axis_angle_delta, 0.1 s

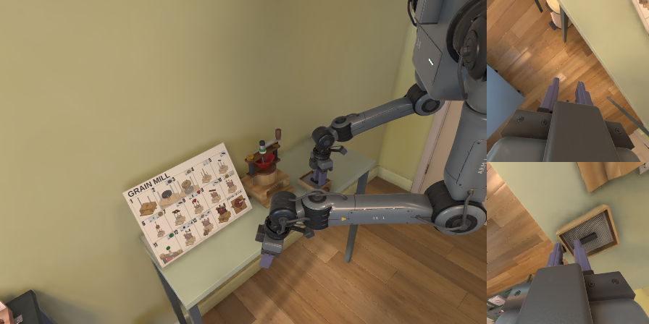R 304 -214 70, 0 -1 -100, 56 -83 1, 25. L 435 270 167, 26 2 -97, 6 -100 0, 34. Base. Camera 300 790 908, 25 -77 -59, -96 -25 -9

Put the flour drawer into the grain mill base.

right position: -0.3 0.6 0.0; rotation: 0.00 0.00 1.00 9.0
left position: 0.0 0.0 0.0
